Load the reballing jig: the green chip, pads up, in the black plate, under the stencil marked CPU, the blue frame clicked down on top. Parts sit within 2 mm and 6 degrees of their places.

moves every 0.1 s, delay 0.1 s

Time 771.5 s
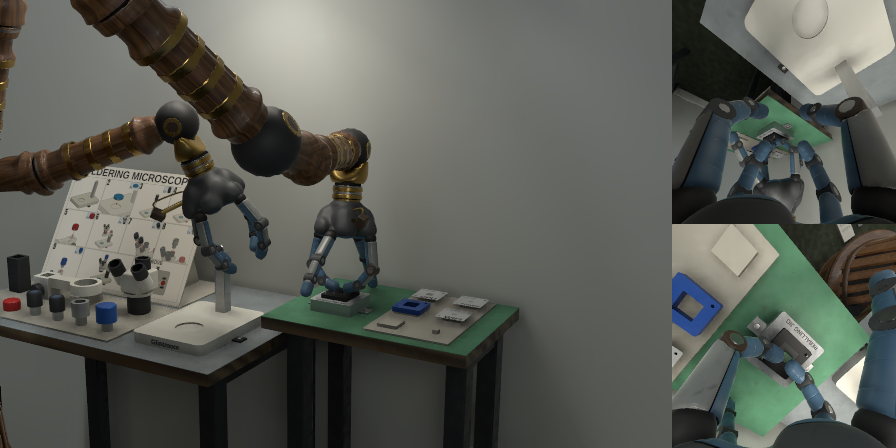C513 R504633677495598481413505549009t500486663i636500665m500515663r363500665e472547593 L455613672541591506420532551067t500544678i543500679m500457678r457500679e326576675

Rt500497500m500503500
Rt500493500i504500498m500506500r497500498
Rt500493500i506500495m500507500r494500495
Ri507500495r493500494
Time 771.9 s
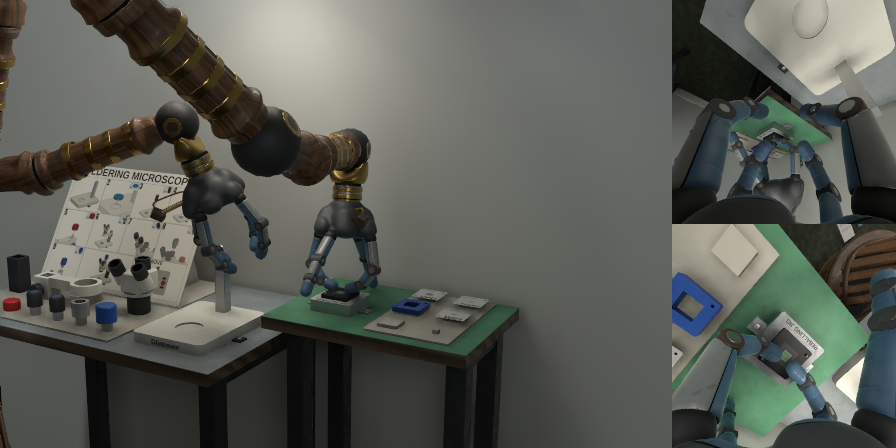C513 R504633677495598481413505549018t500481663i639500663m500519663r362500664e472547593 L455613672541591506420532551067t500544678i543500679m500457678r457500679e326576675

Ri504500496r494500495
Ri503500497
Ri505500496
Rr499500499
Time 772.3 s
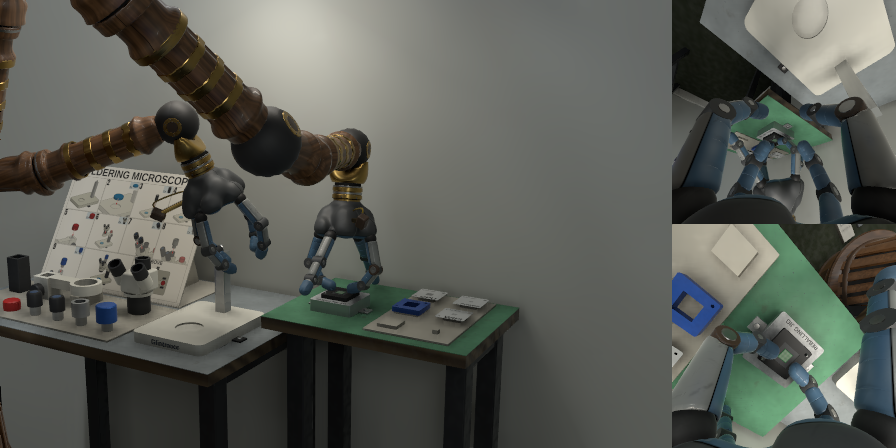C513 R504633677495598481413505549026t500478663i640500663m500523663r355500658e472547593 L455613672541591506420532551067t500544678i543500679m500457678r457500679e326576675

Ri505500496
Ri505500496
Ri503500497
Ri501500499
Ri501500499m499501501
hold
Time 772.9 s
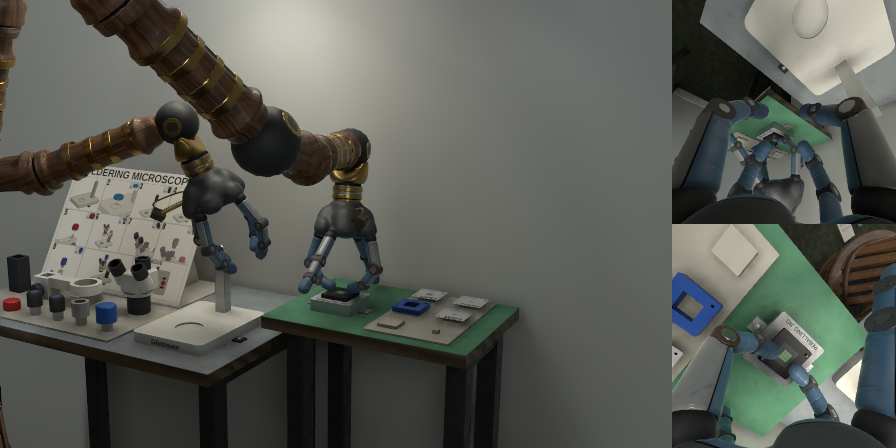C513 R504633677495598481413505549026t500478663i644500659m500523663r354500657e472547593 L455613672541591506420532551067t500544678i543500679m500457678r457500679e326576675

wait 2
R500497499
R500493499
R501487497501500500500
R502483494503499499500m500499500
R505484490507499498500
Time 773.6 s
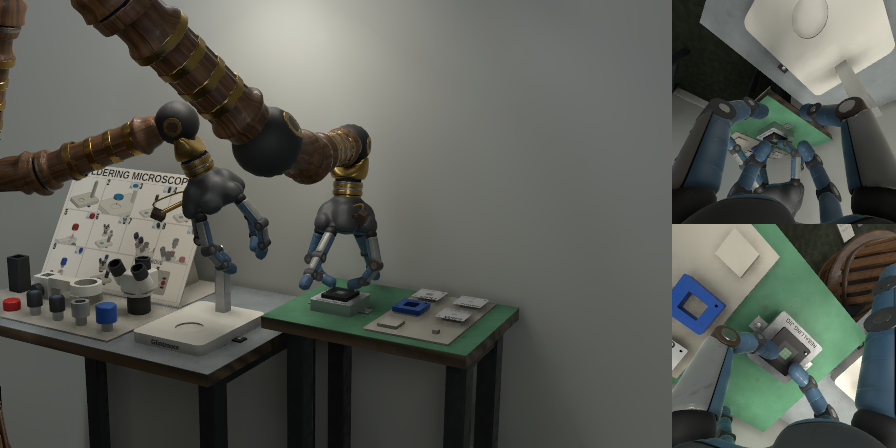C513 R504630677495598481413505549026t500478663i644500659m499524663r354500657e473547592 L455613672541591506420532551067t500544678i543500679m500457678r457500679e326576675

R508486485510500498500
R510487484511500498500
R509489486509499497500e499512470
R505494492505499498500
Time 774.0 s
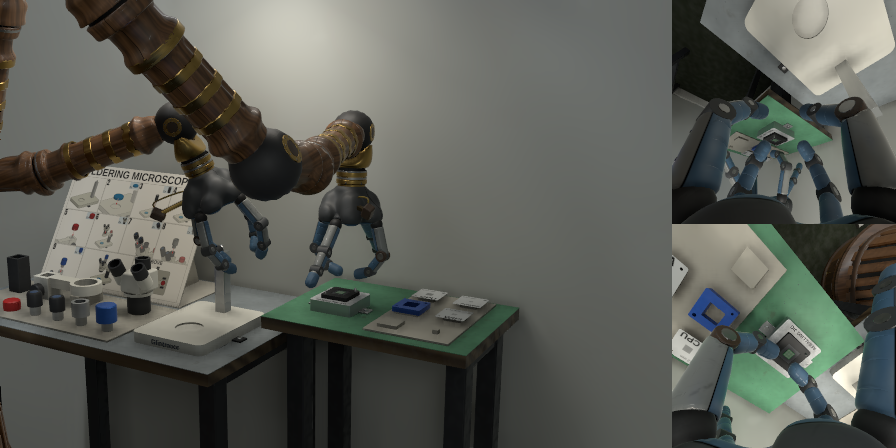C513 R507623672498600495413501549025t500478663i644500659m499523663r354500657e473555578 L456613672541591506420532551067t500544678i543500679m500457678r457500679e326576675

R501497496502500500500
hold
hold
hold
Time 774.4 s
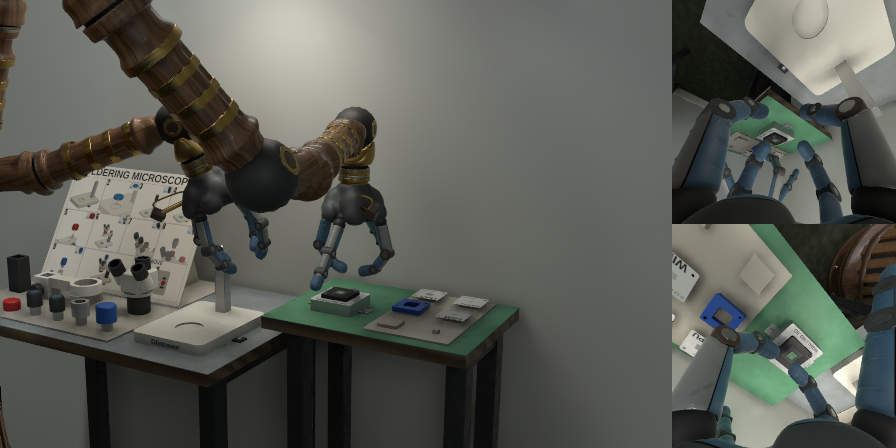C513 R509622670500600500412500548025t500478663i644500659m499523663r354500657e472556573 L455613672541591506420532551067t500544678i543500679m500457678r457500679e326575675

hold
Rt500496503i501500499m501504503r502500502
Rt500478513i492500505m501522513r510500508
Rt500450520i479500514m500551520r523500516
Rt500433514i475500515m500572514r531500518
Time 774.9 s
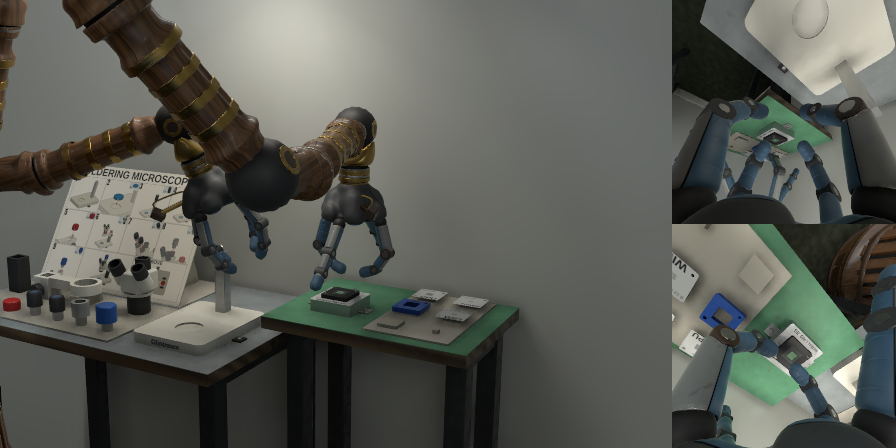C513 R509622670500600500412500548037t500472668i642500661m500528667r356500659e472556573 L455613672541591506420532551067t500544678i543500679m500457678r457500679e326575675

Rt500440503i481500510m500566503r527500514
Rt500459496i487500505m500542496
Ri492500502m500519495
Rt500491498
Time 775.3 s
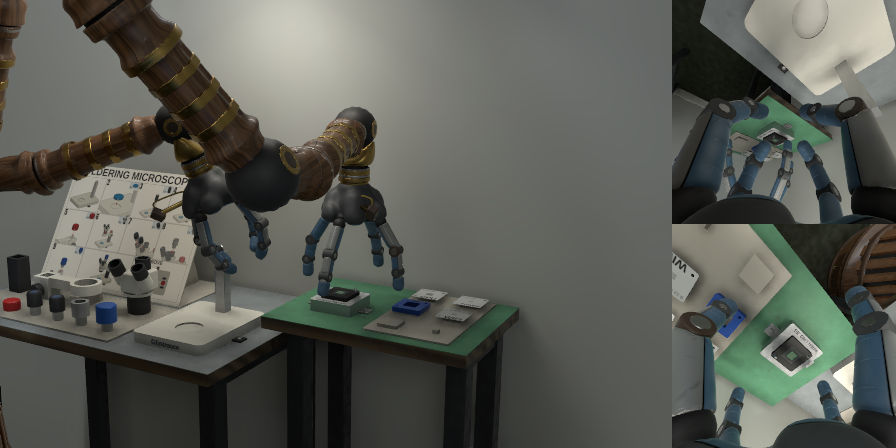C513 R509622670500600500412500548192t500395680i613500678m500606680r389500678e472556573 L455613672541591506420532551067t500544678i543500679m500457678r457500679e326575675

Rm500502499
Rt500508500i496500500m500498500r504500501
R500498499t500514500i491500500m500491500r510500500
R500497499i489500500m500488500r512500500
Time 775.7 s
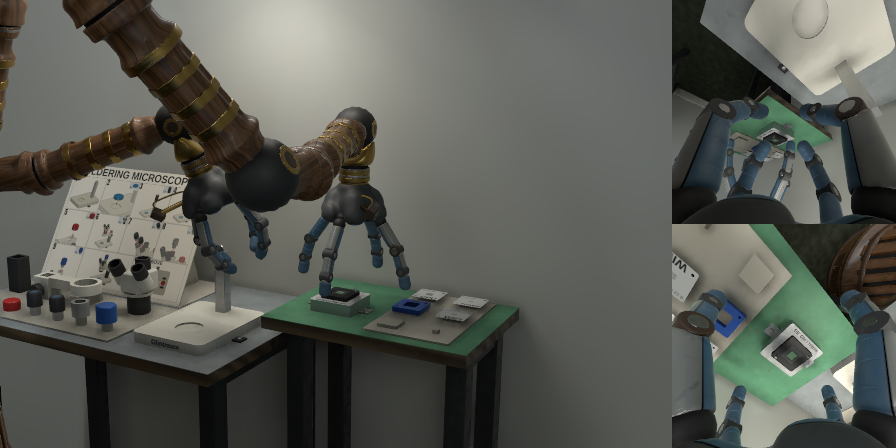C513 R509622670500600500412500548194t500394680i607500679m500608679r392500679e472556573 L455613672541591506420532551067t500544678i543500679m500457678r457500679e326575675

R499495499t500508499i489500499m500489499r511500499
R500494499t500505500i490500500m500489500r511500500
R503496498t500504500i489500500m500488500r512500500
R507500498t500505500i488500500m500488500r513500500
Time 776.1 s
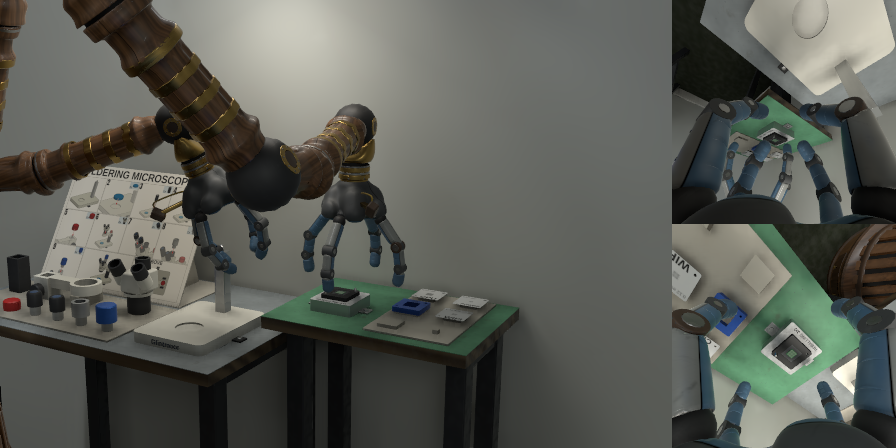C513 R509620670500600500412500548167t500406679i593500679m500593679r407500679e473556573 L455613672541591506420532551067t500544678i543500679m500457678r457500679e326575675

R512502498t500506500i489500500m500488500r512500500
R518502497t500507500i489500500m500488500r512500500
R524504496t500508500i489500500m500488500r512500500
R528505496t500508500i489500500m500488500r512500500
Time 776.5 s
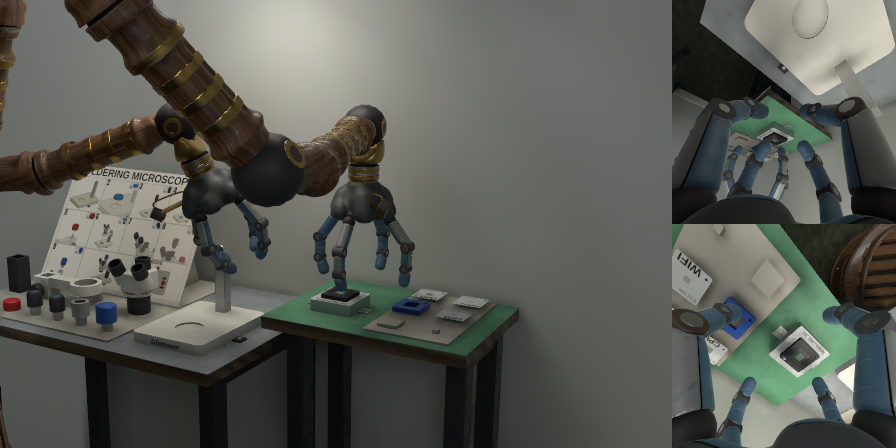C513 R515621670500600499412500548148t500413679i581500679m500580679r420500679e475554573 L455613672541591507420532551067t500544678i543500679m500457678r457500679e326575675

R530504496t500509500i489500500m500488500r512500500
R531505496501500499500t500509500i488500500m500488500r512500500
R529504496t500509500i488500500m500488500r512500500
R524503497t500509500i488500500m500488500r512500500
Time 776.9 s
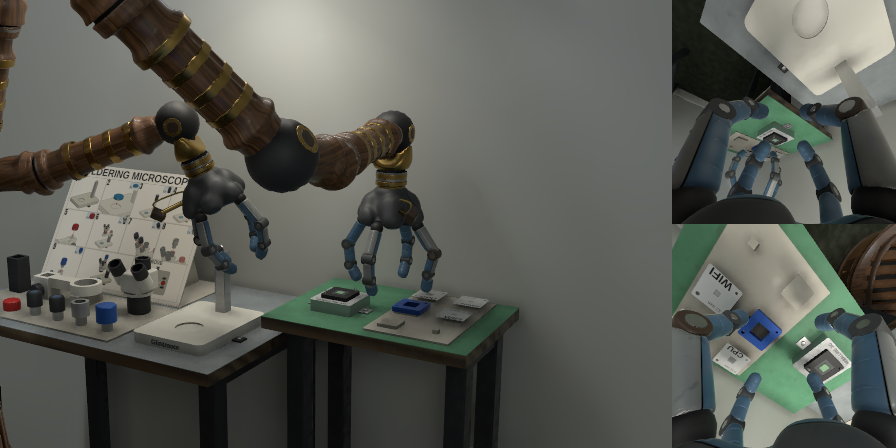C513 R530624668500600500412500548120t500425679i566500679m500564679r436500679e481548577 L456613672541591507420532551067t500544678i543500679m500457678r457500679e326575675

R519502498t500511500i488500500m500488500r512500500
R513502497500500499500t500512500i488500500m500488500r512500500
R508503498t500512500i487500500m500488500r512500500
R503505498t500512500i489500500m500495500r505500500
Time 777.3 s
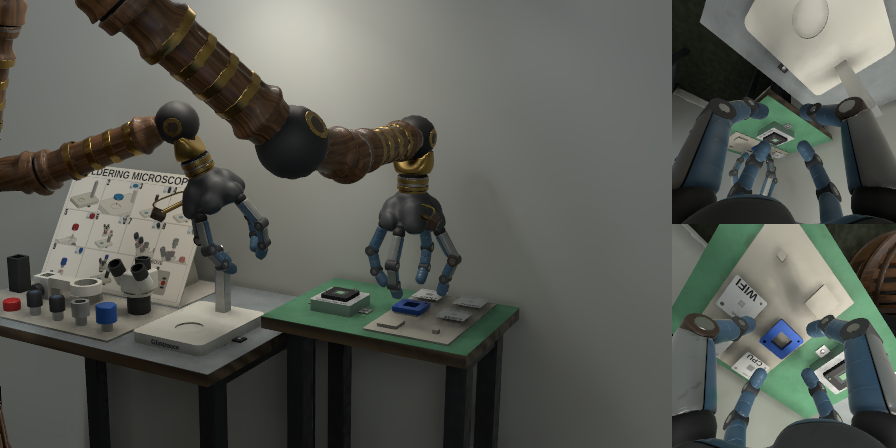C513 R537625668500600500412500548096t500436679i554500679m500552679r448500679e483545579 L456613672541591507420532551067t500544678i543500679m500457678r457500679e326575675

R500507498t500513500i494500500m500495500r505500500
R499508499t500513500i496500500
R499506499t500504499i492500498m500492498r508500498
R499502499t500512496i480500493m500479493r521500493
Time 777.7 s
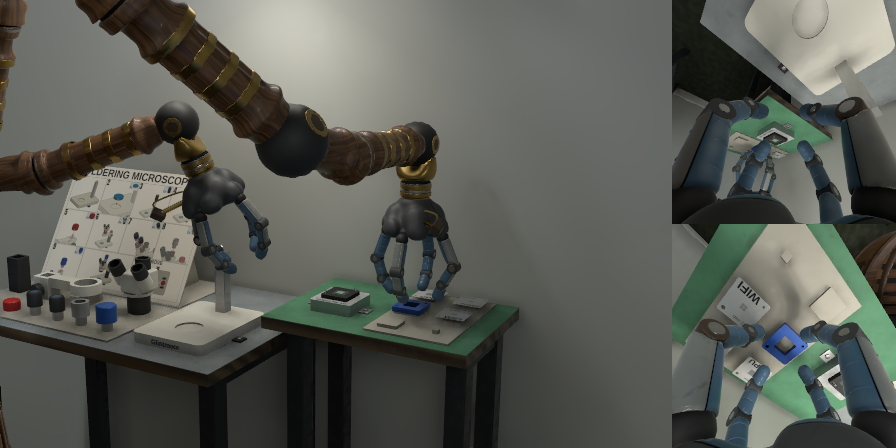C513 R538629667500600500412500548073t500452679i544500679m500545679r455500679e483545580 L455613672541591507420532551067t500544678i543500679m500457678r457500679e326575675

Rt500504499i497500499m500497499r503500499
Rt500511497i491500496m500491497r509500497
Rt500497502i512500504m500512504r488500504
Rm500509503r491500503
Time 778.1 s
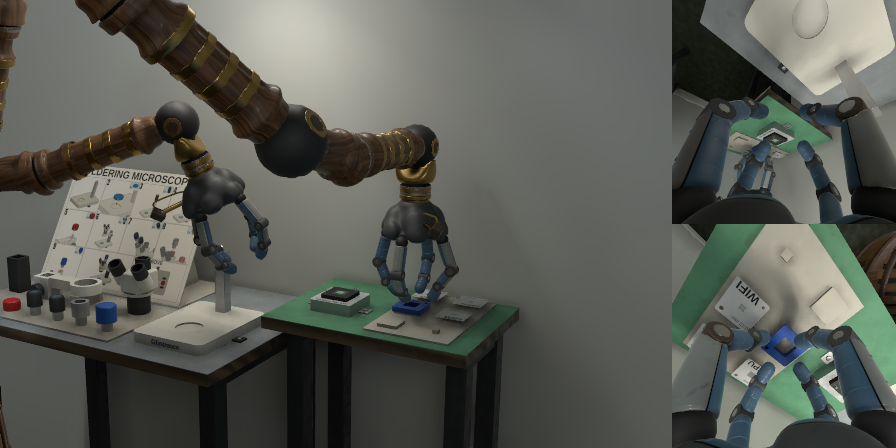C513 R538630667501600500412501548054t500460677i534500676m500534676r466500676e482545580 L455613672541591506420532551067t500544678i543500679m500457678r457500679e326575675

hold
hold
R499499500
hold
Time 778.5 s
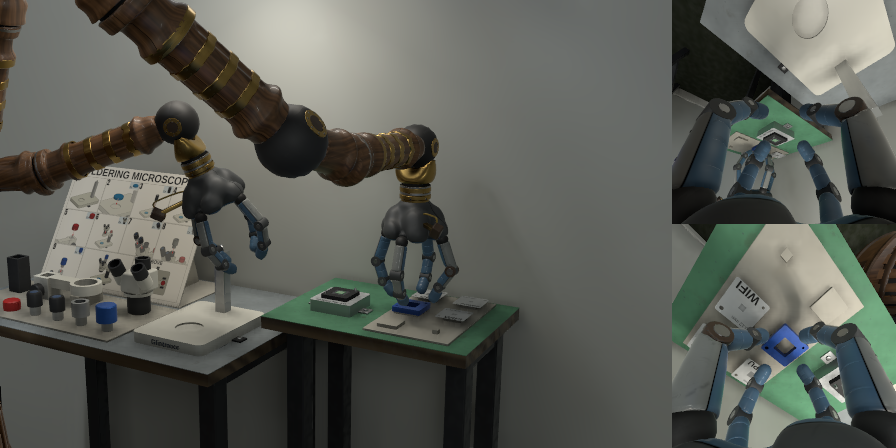C513 R538630667501600500412501548066t500457679i543500679m500543679r458500679e482545580 L456613672541591506420532551067t500544678i543500679m500457678r457500679e326575675

hold
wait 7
R498500499
R498502498
R498505498
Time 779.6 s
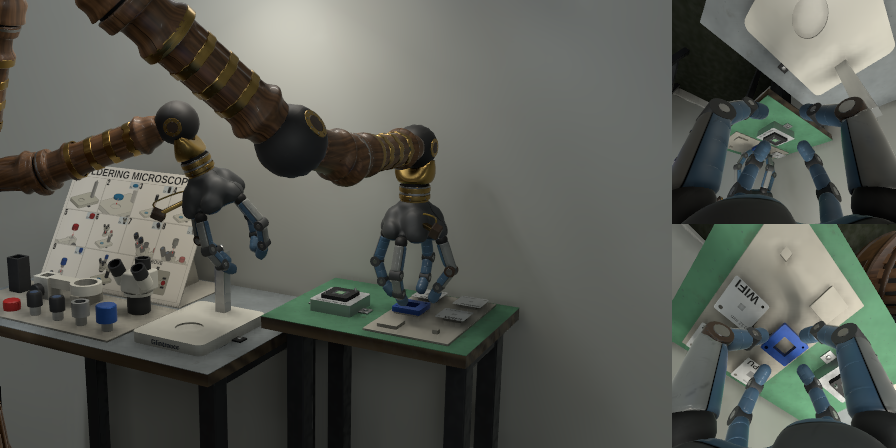C513 R538630668501600500412501548066t500457679i543500679m500543679r457500679e482545580 L456613672541591506420532551067t500544678i543500679m500457678r457500679e326575675

R498508499
R499510499
R500509498
R500506499
